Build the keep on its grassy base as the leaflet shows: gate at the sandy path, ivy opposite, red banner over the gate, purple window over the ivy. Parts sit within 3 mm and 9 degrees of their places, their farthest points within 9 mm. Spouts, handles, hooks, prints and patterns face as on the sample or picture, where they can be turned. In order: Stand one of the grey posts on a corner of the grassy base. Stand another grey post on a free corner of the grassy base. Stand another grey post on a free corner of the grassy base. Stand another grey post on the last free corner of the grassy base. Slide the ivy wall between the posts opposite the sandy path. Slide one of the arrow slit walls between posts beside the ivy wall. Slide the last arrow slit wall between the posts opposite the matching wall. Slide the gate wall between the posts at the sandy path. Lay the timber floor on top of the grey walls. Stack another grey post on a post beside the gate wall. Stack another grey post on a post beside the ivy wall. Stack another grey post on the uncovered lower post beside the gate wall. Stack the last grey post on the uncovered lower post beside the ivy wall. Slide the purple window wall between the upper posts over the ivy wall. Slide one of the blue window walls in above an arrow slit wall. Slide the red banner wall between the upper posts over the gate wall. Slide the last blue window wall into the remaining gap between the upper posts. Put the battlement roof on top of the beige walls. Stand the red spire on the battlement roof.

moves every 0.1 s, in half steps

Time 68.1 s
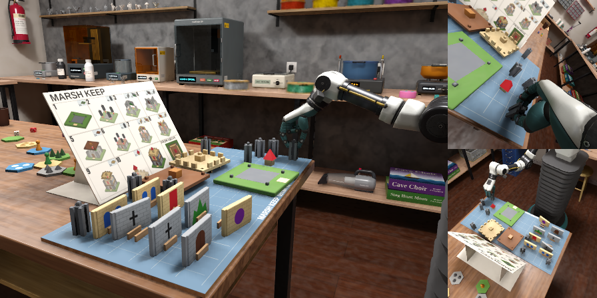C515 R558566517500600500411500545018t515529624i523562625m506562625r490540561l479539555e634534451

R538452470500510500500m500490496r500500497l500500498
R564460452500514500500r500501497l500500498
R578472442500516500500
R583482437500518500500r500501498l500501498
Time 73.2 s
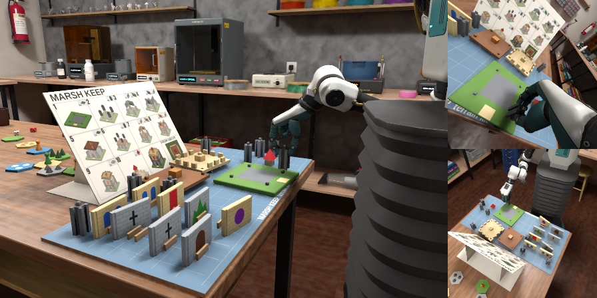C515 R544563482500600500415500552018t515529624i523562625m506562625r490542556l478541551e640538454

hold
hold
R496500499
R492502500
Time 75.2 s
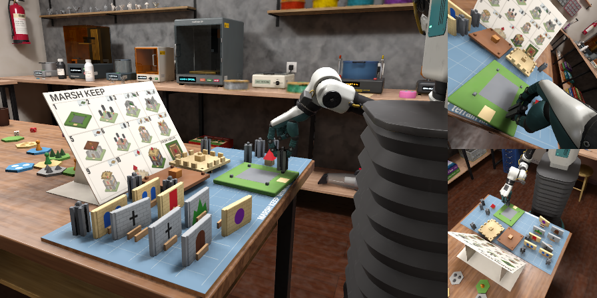C515 R543564482500600500415501552018t513530624i524562625m506563625r490543556l478542551e639539454

hold
hold
R499496498
hold
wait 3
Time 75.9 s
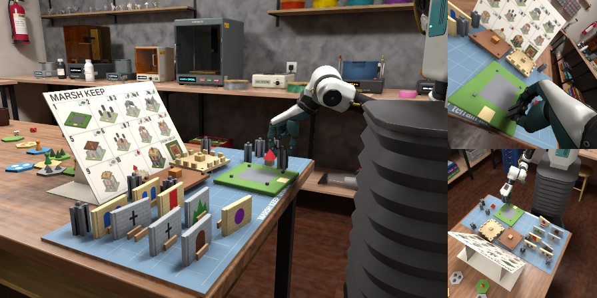C515 R543564482500600500415500552018t513530624i524562625m506563625r490543556l478542551e639539454

R501498496501506502500
R503500497501512504500
R501502496499510502500
hold
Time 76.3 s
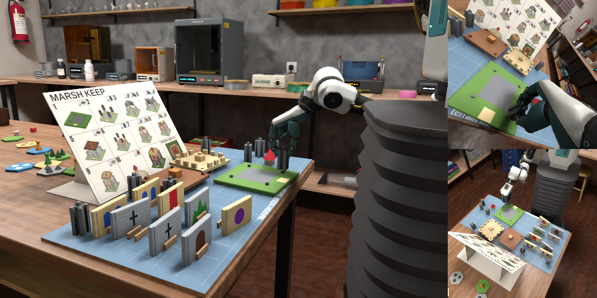C515 R544564482498600500418499557018t513530624i524562625m506563625r490543556l478542551e639540450

R499500498
R499502498
R499506498
R498506499
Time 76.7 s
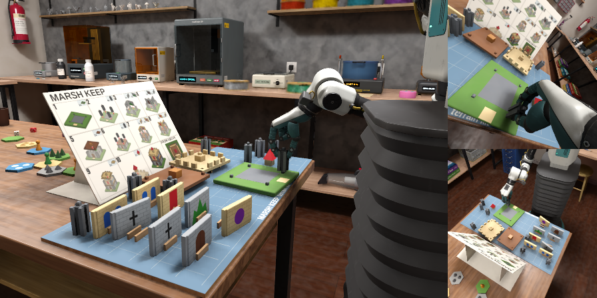C515 R544565482499600500418499557018t513530624i524562625m506563625r490543556l478542551e639540449

R499512498
R499516498
R501516498
R501512498
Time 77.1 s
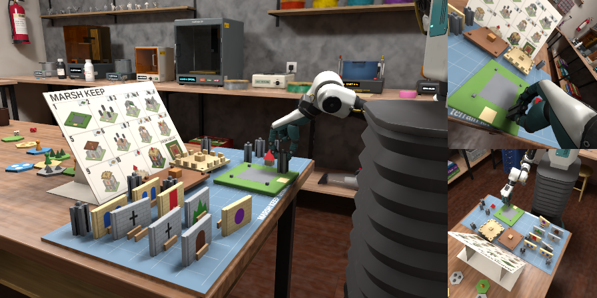C515 R543567481498600500418498557018t513530624i524562625m506563625r490543556l478542551e639540448

hold
hold
R499518498
R501526496
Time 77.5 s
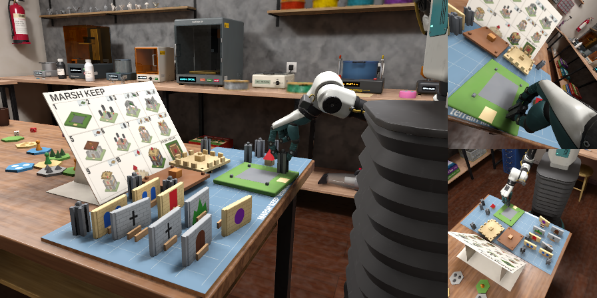C515 R543567481498600500418498557018t513530624i524562625m506563625r490543556l478542551e639541448

R501526496
hold
R501524498
hold
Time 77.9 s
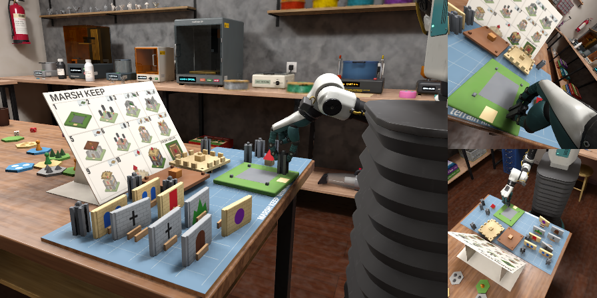C515 R544568481497600501418498557017t513530624i524562625m506563625r490543556l478542551e639541447

hold
R501516498t503516496i499492498m500492498
R501508498t501505499i500497499m500497499
R499504498t500499500i500501500m500501500
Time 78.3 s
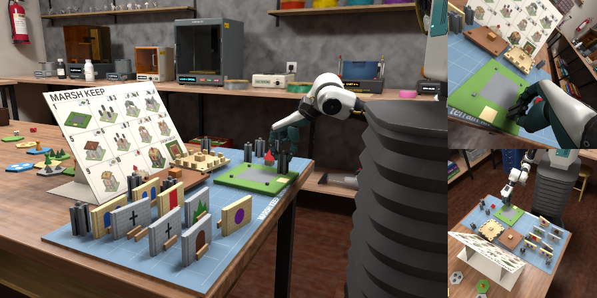C515 R544568482498600500418498557018t513529624i524562625m506563625r490543556l478542551e639541448

R499500498t500497500i500503500m500503500
R499498498t500496500i500505500m500505500
R499496498t501492500i500511500m500509500r500498503l501498503
R499488498t502491500i500508500m500507500r500497504l500499503
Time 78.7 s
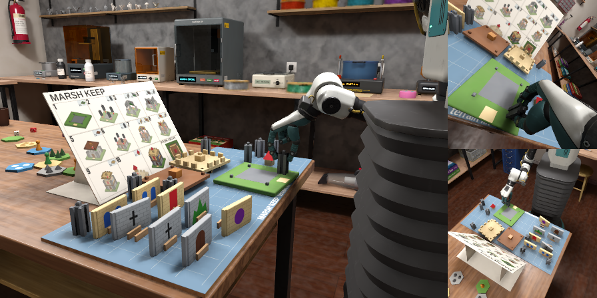C515 R544567482499600500418499557029t513524624i524568625m506568625r490542557l478542552e639541448

R499474498t502495500r500498506l500499504
R498458501500498500500t501500500
R494448507500496500500r500500503l501498504
R482458526500488500500r500500502
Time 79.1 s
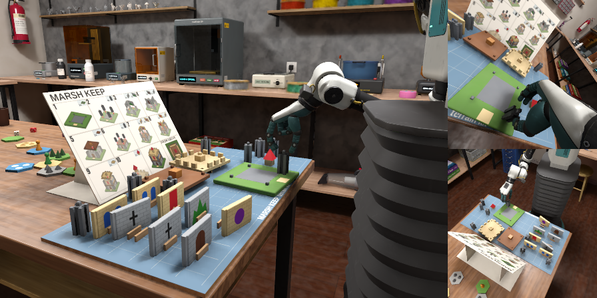C515 R543560482498600500417499556037t515520624i524572625m506573625r490540563l478540556e639539456

R467470547501480498500r500500502l501499503
R458482563501476498500r500500502
R453490576500474500500r500500502
R449494581500472500500l500500501
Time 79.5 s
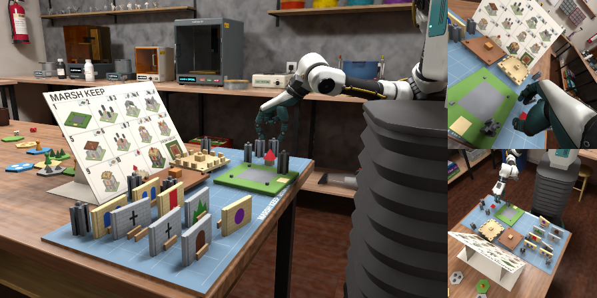C515 R535556496499600500409500541037t515521624i524573625m506573625r490540565l479539559e638520485

R446496584500470500500
R446502584500470500500
R449510581502470501500
R458520565502474501500
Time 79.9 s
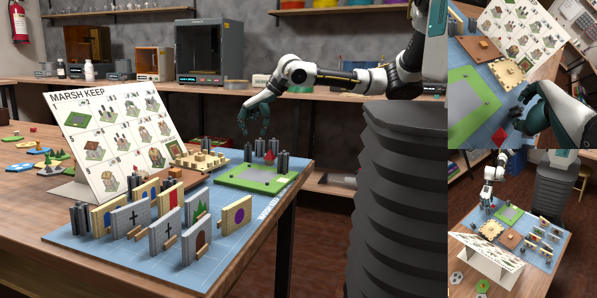C515 R524557514500600500402500520037t515521624i524573625m506573625r490540566l478539560e626516494

R474530538502482501500
R489530516502490501500
R497516503
hold
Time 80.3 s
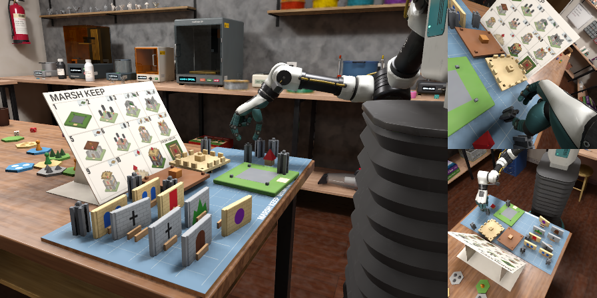C515 R521563520500600500401500511037t515521624i524573625m506573625r490540566l478539560e620520491

R501496498500500500500
hold
hold
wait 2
R501496496
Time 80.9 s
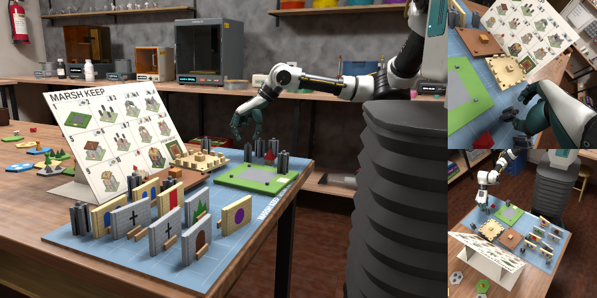C515 R521562520500600500401500511037t515521624i524573625m506573625r490540566l478539560e620520491

R503496497
hold
hold
hold
R501510496
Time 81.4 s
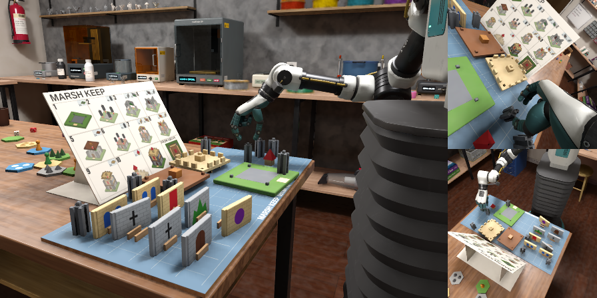C515 R521562520500600500401500511037t515521624i524573625m506573625r490540566l478539560e620520492

R503522497
R503530497
R501530498
R499526498
